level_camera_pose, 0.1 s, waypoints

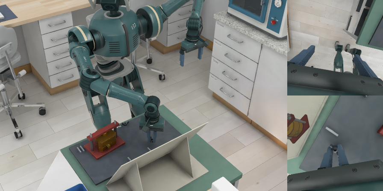R 28 1249 1302, -1 100 -1, -99 -1 14, 16. L 239 1061 1698, 0 100 0, -82 0 -57, 110. Base. Camera 1297, -1 61 80, 100 1 0
R507812575499600499401499514016 L560765675500600500418500443110 B500500500

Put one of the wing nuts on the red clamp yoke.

R491797578499600499406500535000 B499500500
